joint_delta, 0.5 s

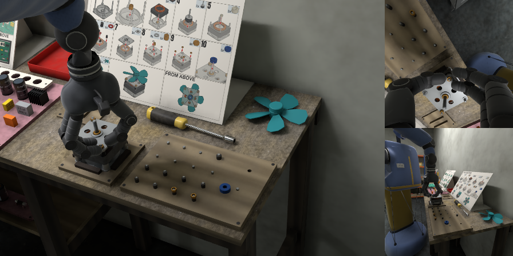R joints 117 24 -117 121 -65 14 -17, 626 -49 64, 0 -1 -100, -94 -35 1, 10, tips 0 -17 158, 15 15 160, -15 16 160. Torso joints 573. Camera 787 -917 766, 2 79 -62, 99 -9 -7

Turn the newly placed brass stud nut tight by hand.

R512493483497518505258501t500499501i500500500m500500500
